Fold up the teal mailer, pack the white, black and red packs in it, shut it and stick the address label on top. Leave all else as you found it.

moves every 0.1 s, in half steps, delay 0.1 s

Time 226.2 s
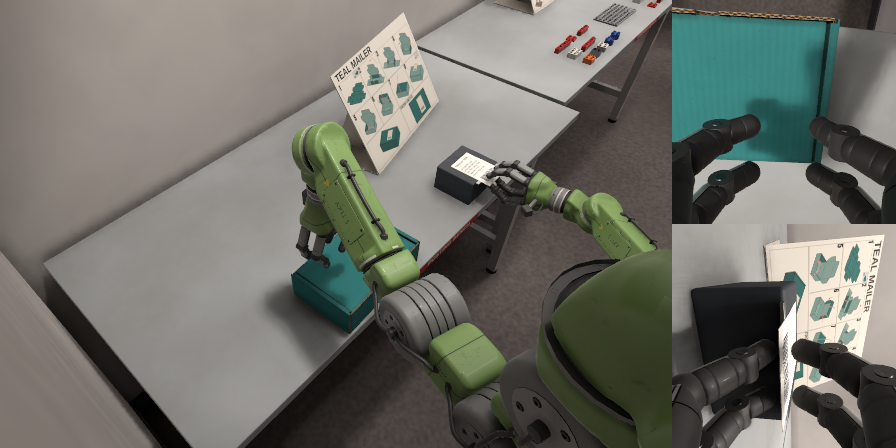C547 R595706478427514567490401510004t519491647i518511647m482511647r482487646e643670364 L490685403500600500437500422032t518524646i518476647m482475646r482524647e526644338

Rt500505500i500495500m500495500r500504500
Ri500495500m500495500r500505500
Ri500499500m500495500r500505500
Rm500500499r500505500
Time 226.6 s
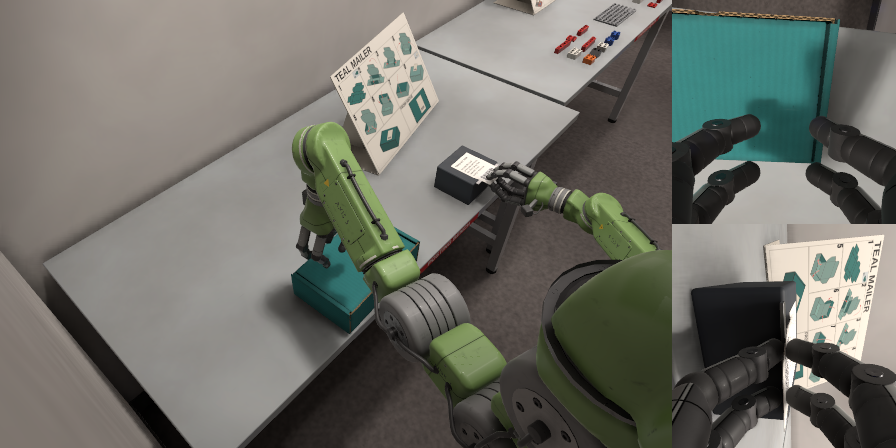C547 R595706478427514567490401509000t519494648i518508648m482507647r482492647e643670364 L490685403500600500437500422032t518524646i518476647m482475646r482524647e526644338

Rt500505497i500494497m500495497r500503498
Rt500508496i500488495m500490495r500507496
Rt500511495i500483493m500484493r500511494
Ri500484493m500485493r500510495
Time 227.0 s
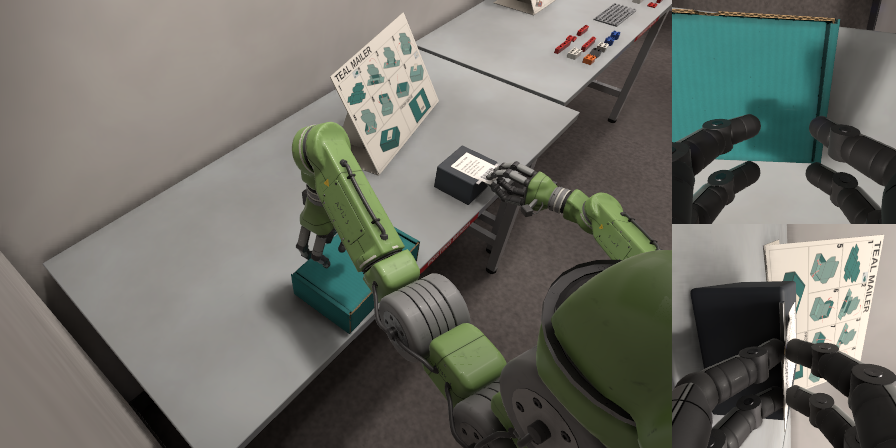C547 R595706478427514567490401509000t519495647i518508647m482507646r482494646e643670364 L490685403500600500437500422032t518524646i518476647m482475646r482524647e526644338

Rt500511495i500485493m500486494
Ri500486493m500487494
hold
hold
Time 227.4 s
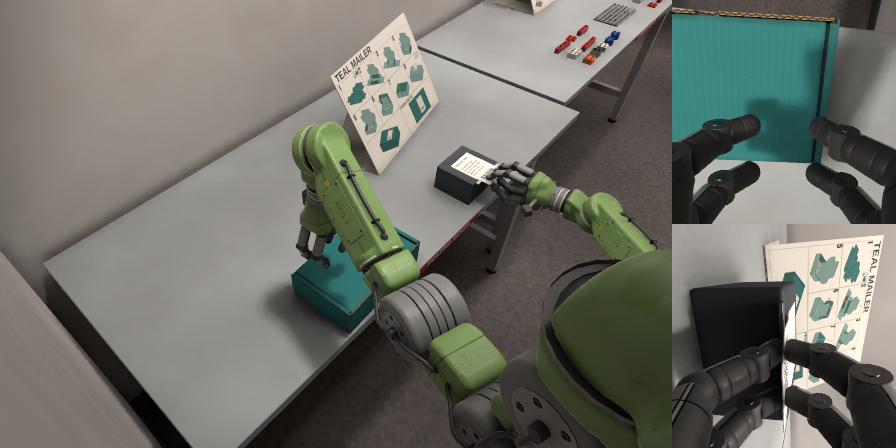C547 R595706478427514567490401509000t519495647i518507647m482506646r482494646e643670364 L490685403500600500437500422032t518524646i518476647m482475646r482524647e526644338

hold
hold
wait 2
R501496498
R503488495
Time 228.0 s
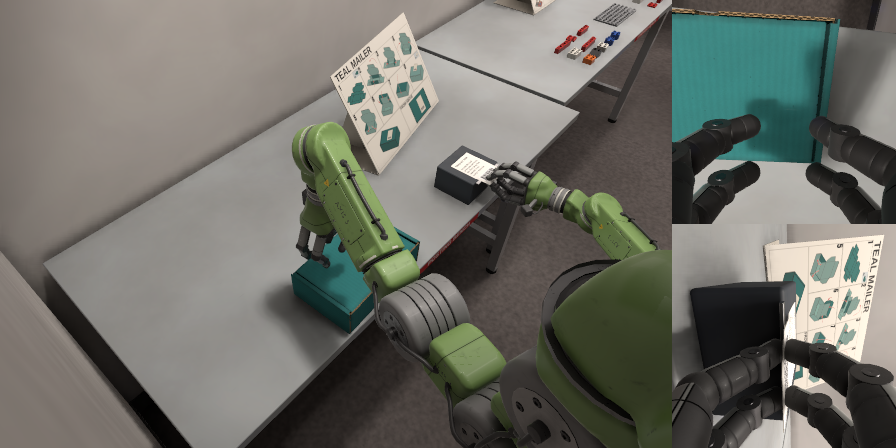C547 R595706478427514567490401509000t519495647i518507647m482506646r482494646e643670364 L490685403500600500437500422032t518524646i518476647m482475646r482524647e526644338

R507476493498502499500
R511470490498500496500
R509468489498500496500
R508466491
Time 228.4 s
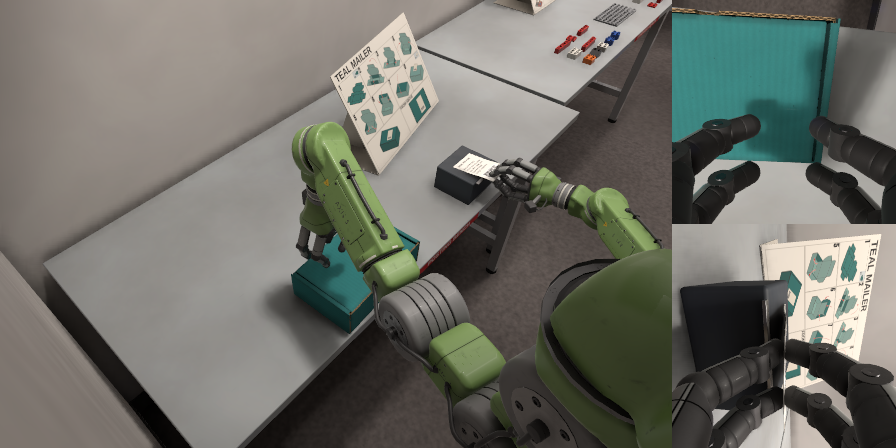C547 R596701477427516567488401511000t519495647i518507647m482506646r482494646e643669360 L490685403500600500437500422032t518524646i518476647m482475646r482524647e526644338

R508464491497500498500
R511452490494500494500 L500500500
R513442487492500490500
R515432484490500489500
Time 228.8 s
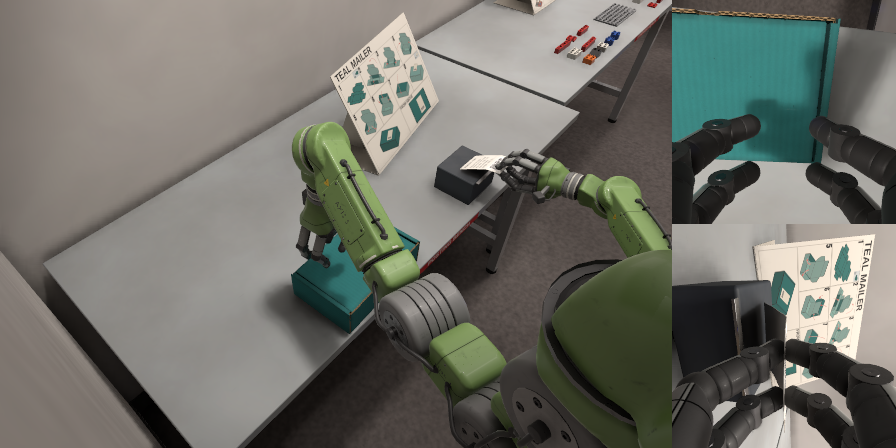C547 R599690474429523566483403516000t519495647i518507647m482506646r482494646e643666357 L490685403500600500437500422032t518524646i518476647m482475646r482524647e526644338

R515430484490500489500
R515428484490498489500
R514434485490498489500
R511456490493500493500
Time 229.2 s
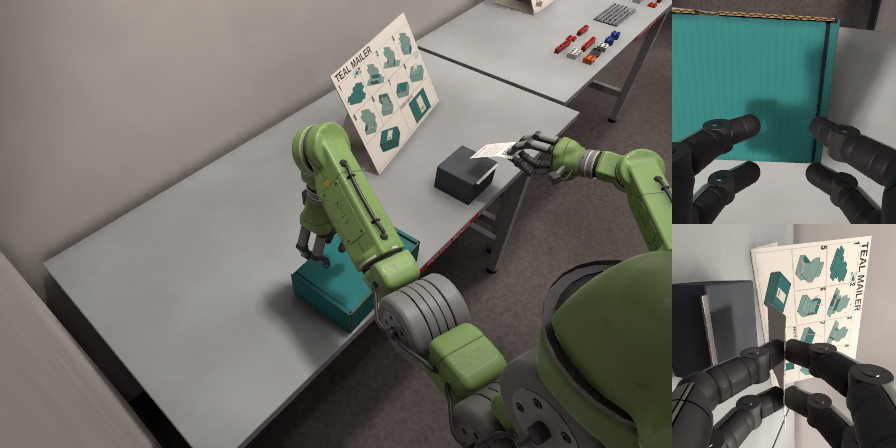C547 R602677471431533564475406522000t519495647i518507647m482506646r482494646e644660354 L490685403500600500437500422032t518524646i518476647m482475646r482524647e526644338

Re501480503 Le499502502
hold
hold
R460498473500498500500 L471498449
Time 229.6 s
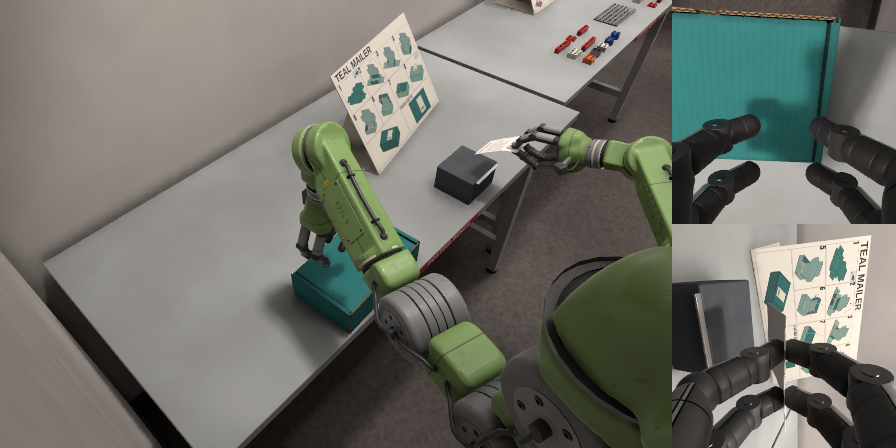C547 R602676471431534564475406523000t519495647i518507647m482506646r482494646e644658354 L490685403500600500437500422032t518524646i518476647m482475646r482524647e526645338

R419496449 L444496408
R392494443501498498500 L453496421
R388494453501498498500 L480498464
R389498466498496499500
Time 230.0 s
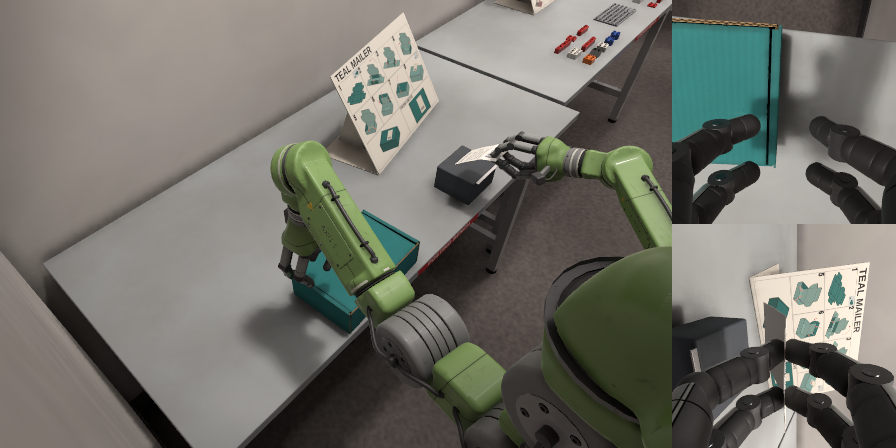C547 R583675462431535563474406523000t519495647i518507647m482506646r482494646e640658347 L482685390500600501437500422032t518524646i518476647m482475646r482524647e525646330

R392500469
R395498464
R399498450500498500500
R417496426
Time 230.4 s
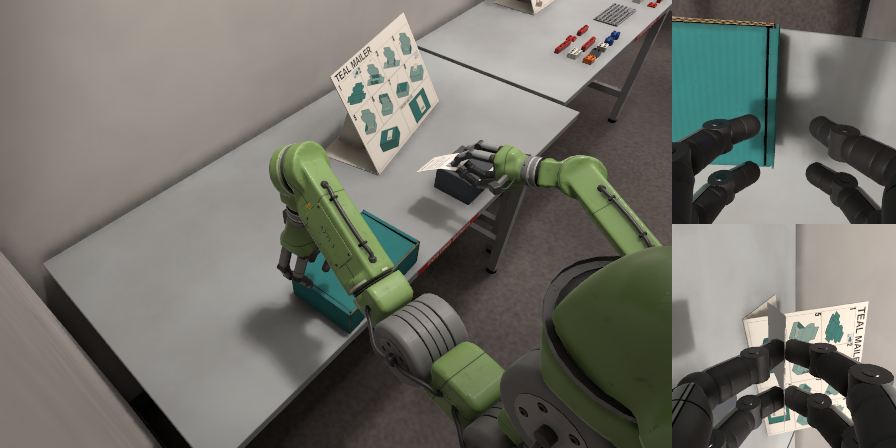C547 R560676454430536562473407524000t519495647i518507647m482506646r482494646e636658345 L483685391500600500437499422032t518524646i518476647m482475646r482524647e525646330

R434496406500496500500
R436498407
R424498419
R412498430498498499500
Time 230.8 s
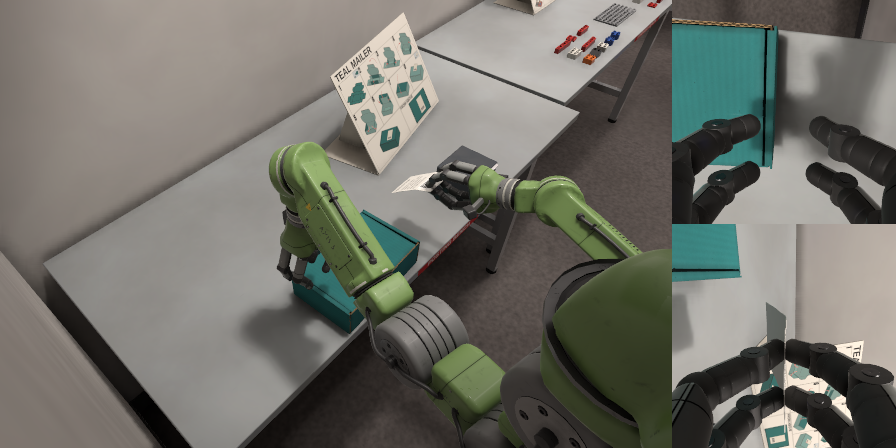C547 R545675436429536561472407523000t519495647i518507647m482506646r482494646e636656337 L483685390500600500437500422032t518524646i518476647m482475646r482524647e525646330

R406498439498496499500
R404498439
R403498436
R404496435498498499500
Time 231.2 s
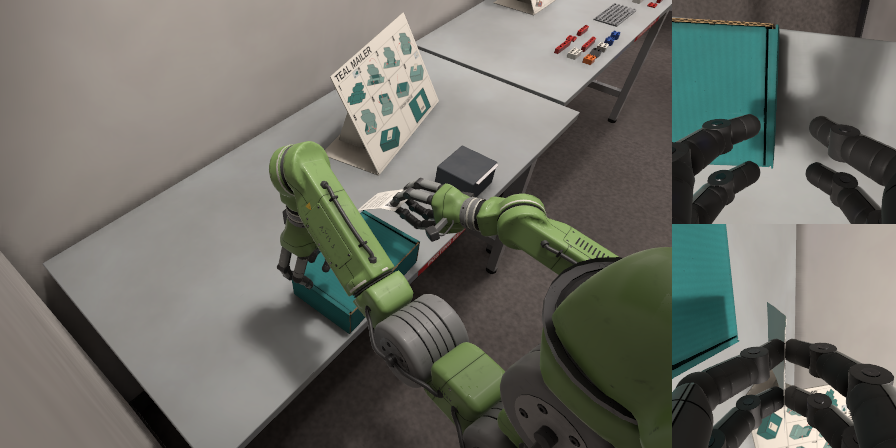C547 R524675423428537559471407523000t519495647i518507647m482506646r482494646e630655338 L482685391500600500437500422032t518524646i518476647m482475646r482524647e525646330

R411496439498496499500
R444496462
hold
hold
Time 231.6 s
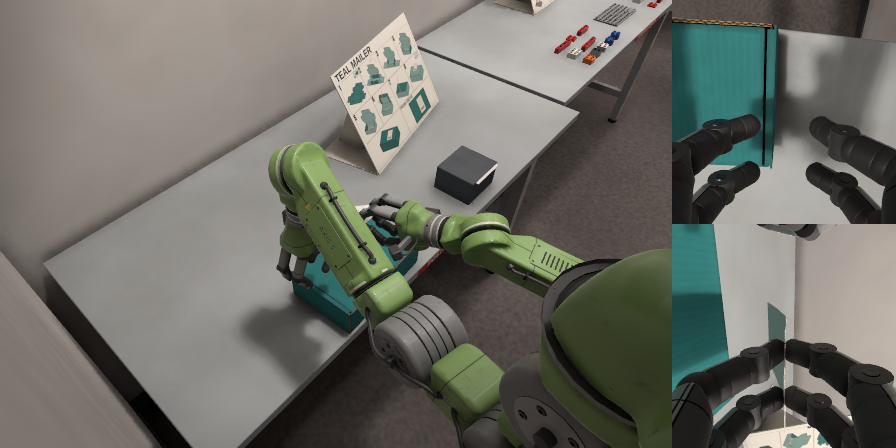C547 R511675415428538558471407523000t519495647i518507647m482506646r482494646e623654339 L482685390500600500437500422032t518524646i518476647m482475646r482524647e525646330

hold
hold
hold
hold
R506500499
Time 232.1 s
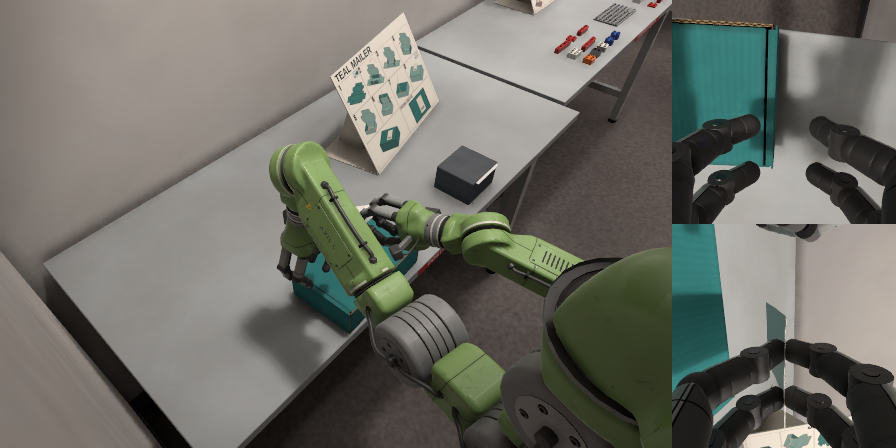C547 R512675415428538558471407523000t519495647i518507647m482506646r482494646e623654339 L482685391500600500437500422032t518524646i518476647m482475646r482524647e525646330

hold
hold
hold
R504530500500502500500 L509508523
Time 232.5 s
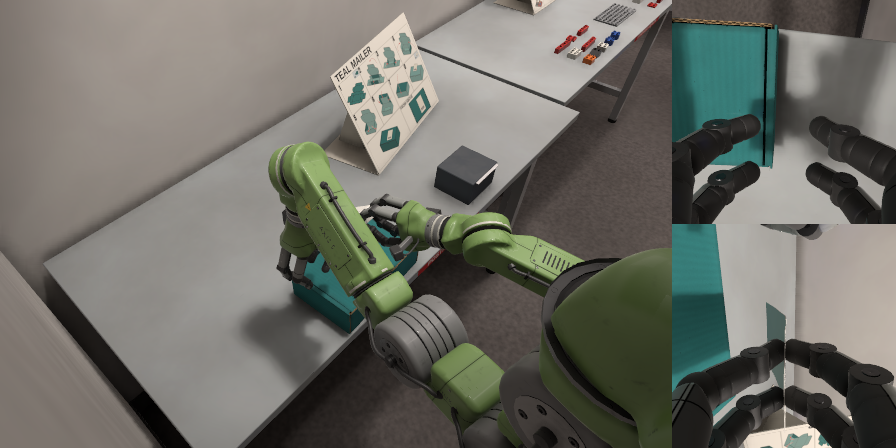C547 R512675415428538558471407524000t519495647i518507647m482506646r482494646e624655339 L482685391500600500437500422032t518524646i518476647m482475646r482524647e525646330

R508560503 L514518545500502500500e498494529
R509574501500502500500 L519522557
R509564501500502500500 L519520552502502501500
R510550495498502496500 L515512533502502501500
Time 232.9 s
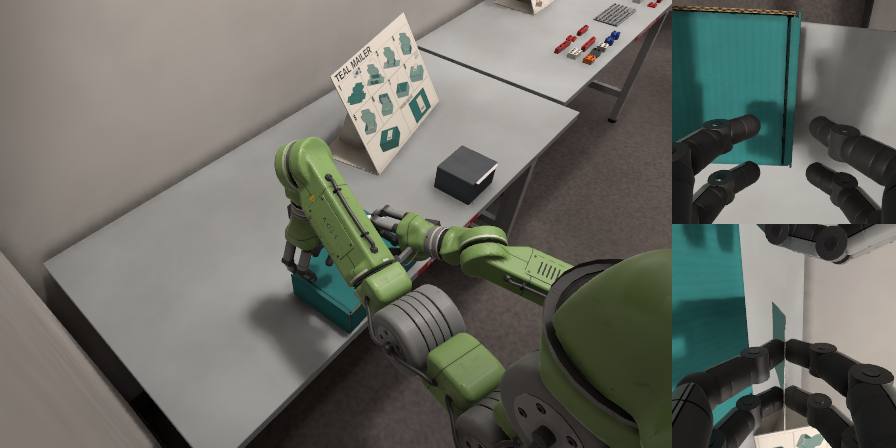C547 R513689416429538559470408524000t519495647i518507647m482506646r482494646e624659339 L485690401500600499436499423032t518524646i518476647m482475646r482524647e524645337

R511536490494502494500 L511502516
R513532487489500488500 L530500528
R516526486486500484500 L551504554
R515522491484500480500 L562506570
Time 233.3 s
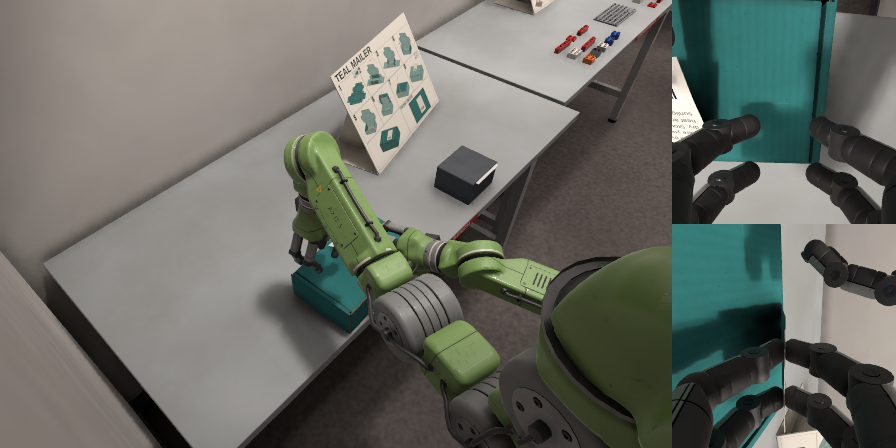C547 R515695414432546557465411529000t519495647i518507647m482506646r482494646e624658339 L489690406500600500436500423032t518524646i518476647m482475646r482524647e526644342

R513520491484500480500 L565508574
R508510495 L558512565
R505502496496500495500 L548518552
L531530526
